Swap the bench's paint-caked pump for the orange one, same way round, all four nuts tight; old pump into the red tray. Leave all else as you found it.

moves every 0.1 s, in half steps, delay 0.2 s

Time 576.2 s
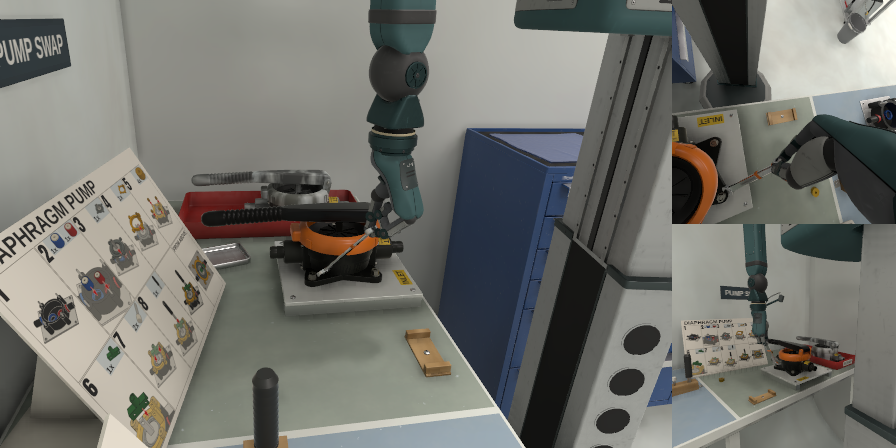C523 R517571418456580541558560445000t516544622i517552624m507545563e525424412

R464508507508500484500
R472516508506500490500
R486514508502498496500
R502506508500492500500
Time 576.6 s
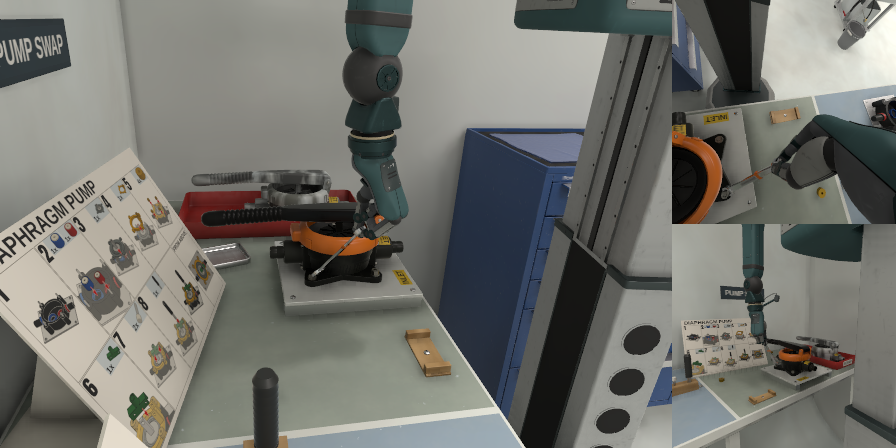C523 R513572419462581544563558448000t516544622i517552624m507545563e523426414

R504504508
R498502504500500500500
R488504496500510502500
R482506488502518502500
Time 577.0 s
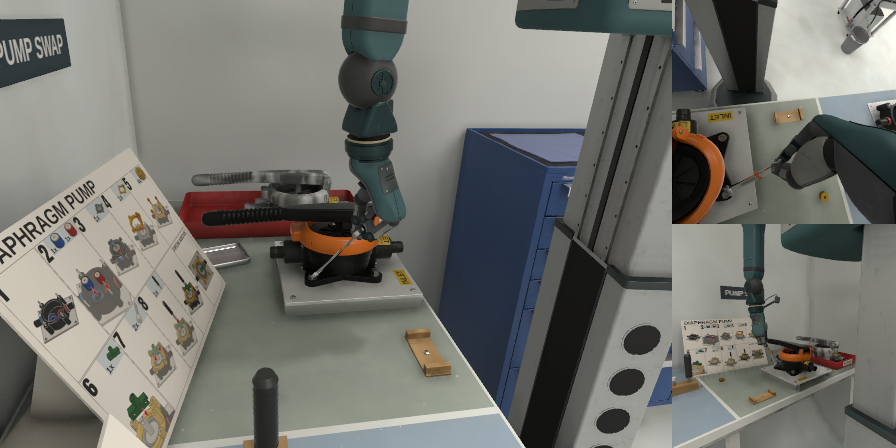C523 R512574420462582543566557450000t516544622i517552624m507545563e522428415

R472510480502530504500
R454512473502542506500
R435512471502554508500
R418510477500566508500
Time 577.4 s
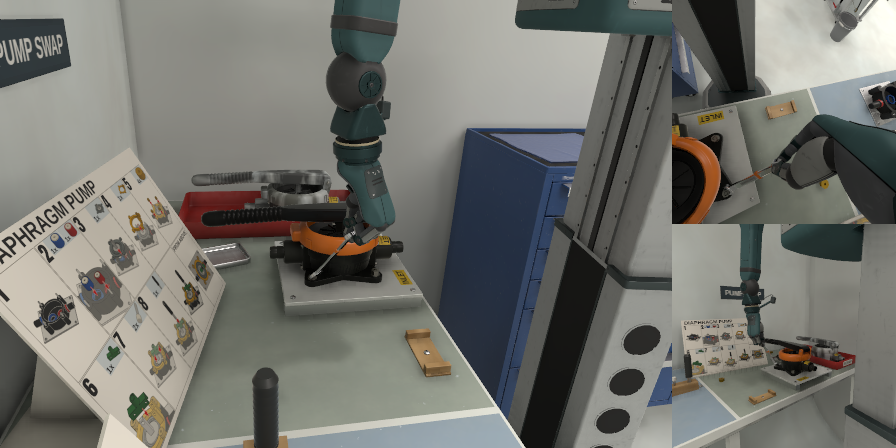C523 R508574417468581550556558441000t516544622i517552624m507545563e522429414

R414510488500572510500
R410510502500576508500
R430508511500562506500
R464506513500532504500
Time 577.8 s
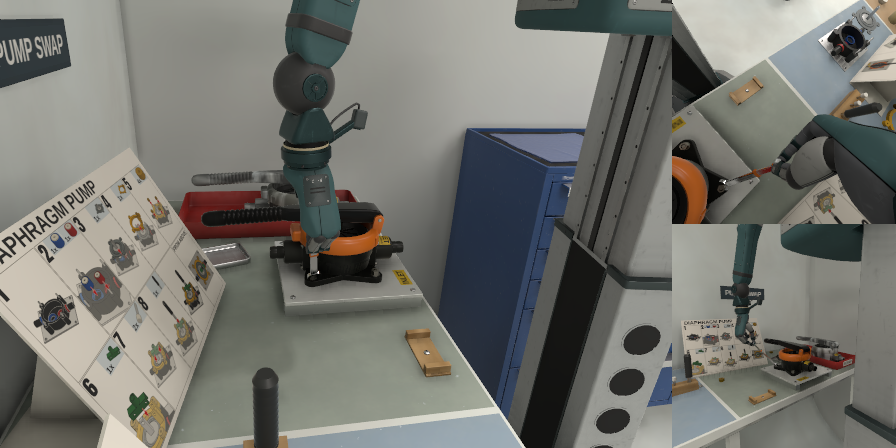C523 R493575412490579561521561424000t516543622i517552624m507545563e520434416

hold
hold
R478506512500520500500
R456508519502540500500
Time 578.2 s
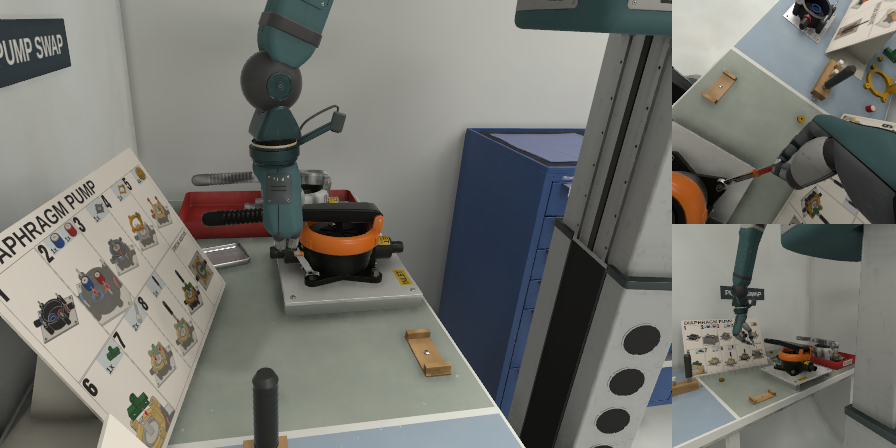C523 R486575413502579561503561421000t516543622i517552624m507545563e517438419

R446510527502550500500
R454508529502546502500
R472506524500530502500
hold
